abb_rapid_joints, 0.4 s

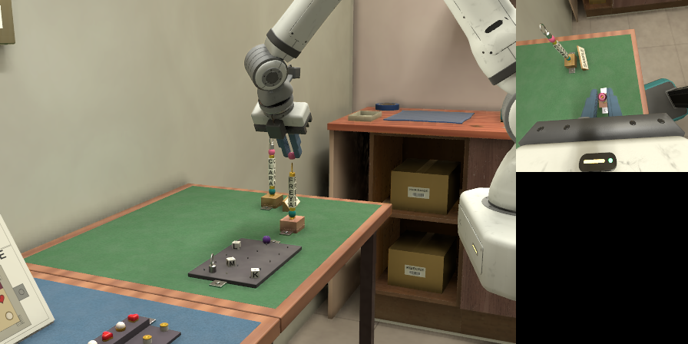R joints 9 27 113 -44 54 -51, 501 -197 176, -16 -55 -82, -96 28 0, 15. Torso joints 572. Base. Camera 358 1130 430, 16 -96 -22, -99 -16 -2
MoveAbsJ [8.9,27.4,113.1,-44.4,54.0,-51.0], vmax, fine, tool0;
g_MoveTo 15.4;
Set_torso [572.5];
Set_base [0.0,0.0,0.0];

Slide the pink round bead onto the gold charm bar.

MoveAbsJ [8.8,28.8,113.5,-45.4,52.7,-49.3], vmax, fine, tool0;
g_MoveTo 13.6;
Set_base [-0.1,0.0,0.0];
